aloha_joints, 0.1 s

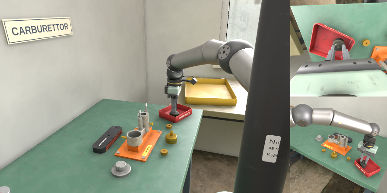R joints -26 67 25 45 -24 72 -49, 619 411 51, 0 0 -100, -100 -6 0, 22. Torso joints 487. Camera -312 202 482, 87 33 -36, 35 -94 -3
[-0.457, 1.165, 0.437, 0.794, -0.419, 1.251, -0.850, 0.20, 0.487]

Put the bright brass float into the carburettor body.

[-0.455, 1.137, 0.440, 0.803, -0.413, 1.270, -0.849, 0.20, 0.487]
